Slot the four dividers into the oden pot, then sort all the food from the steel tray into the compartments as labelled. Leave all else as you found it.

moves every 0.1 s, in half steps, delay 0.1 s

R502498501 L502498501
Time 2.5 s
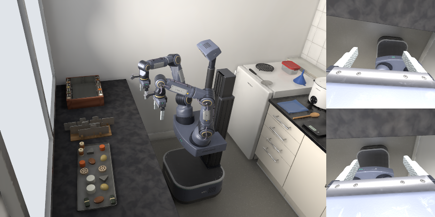C534 R476776696500600500466500594110e529728752 L504760613500600500466500594110e577728620

R502496501 L502496501
R502490501e500492500 L502490501e498492499
R502482501e500482500 L502482501e500482500
R502472501e500470500 L502472501e500470500
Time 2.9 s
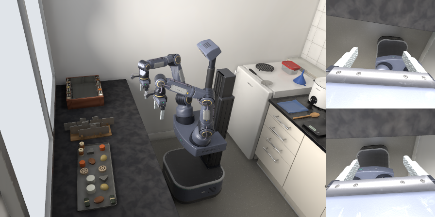C534 R476774696500600500466500594110e529726752 L504758613500600500466500594110e577727620

R501464502e500464500 L502464501e500464500
R501454502e500458500 L501456502e498458499
R502448501e498456499 L501448502e496456501
R502446501e499456498 L502446501e496456501
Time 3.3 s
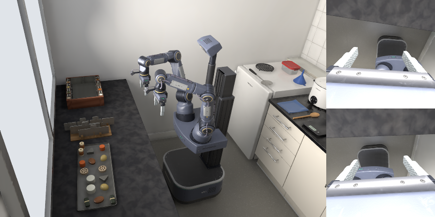C534 R476765696500600500466500594110e529718752 L504749614500600500466500594110e577719620

R502448501e499456498 L502446501e496456501
R502454501e499458498 L502454501e498458499
R502456501e498458499 L502456501e498458499
R502456501e500458500 L502456501e500458500
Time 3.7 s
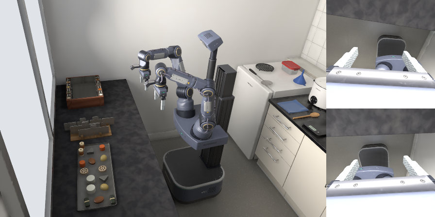C534 R476755696500600500466500594110e529709752 L504739613500600500466500594110e577710620

R502456501e500456500 L502456501e500456500
R502456501e500456500 L501456502e500456500
R501456502e500456500 L502456501e500456500
R501456502e500456500 L502456501e500456500
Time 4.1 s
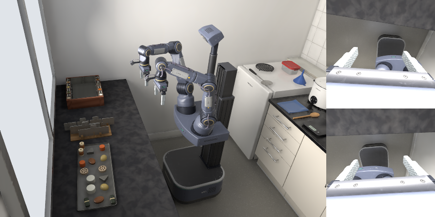C534 R476746696500600500466500594110e529700752 L504730613500600500466500594110e577700620

R502458501e498456499 L502458501e500456500
R502454501e498456499 L501454502e500456500
R502456501e498456499 L502454501e500456500
R502454501e501456498 L502454501e500456500
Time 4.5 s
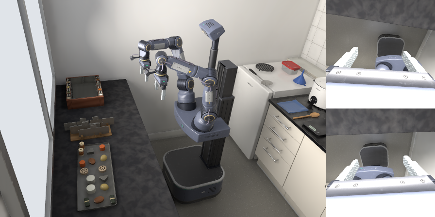C534 R476737696500600500466500594110e529691752 L504721613500600500466500594110e577691620

R502454501e501456498 L504454501e500456500
R502452501e498456499 L503452503e498456499
R502456501e498456499 L501456502e500456500
R501458502e500456500 L502458501e500456500
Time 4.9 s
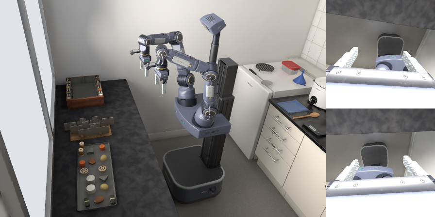C534 R476727696500600500466500594110e529681752 L504712613500600500466500594110e577682620

R502454501e500456500 L502456501e498456499
R502454501e500456500 L502454501e500456500
R502452501e498456499 L502452501e498456499
R501456502e500456500 L502454501e500456500
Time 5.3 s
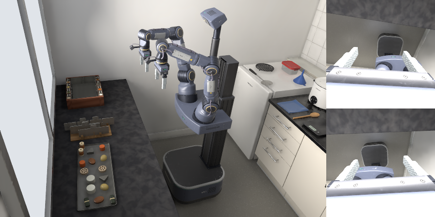C534 R475718696500600500466500594110e529672752 L504702613500600500466500594110e577673620

R501456502e500456500 L502456501e500456500
R502454501e500456500 L501456502e500456500
R504456501e500456500 L503456503e500456500
R504464501e500458500 L504464501e502458501
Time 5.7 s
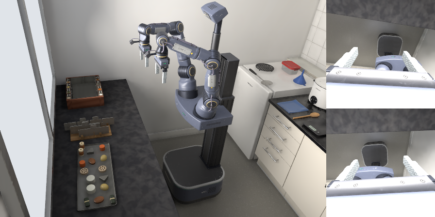C534 R475709696500600500466500594110e529663752 L504694613500600500466500594110e577664620

R502472501e500462500 L502472501e504460499
R502480501e500474500 L502480501e502474499
Le500490500
hold
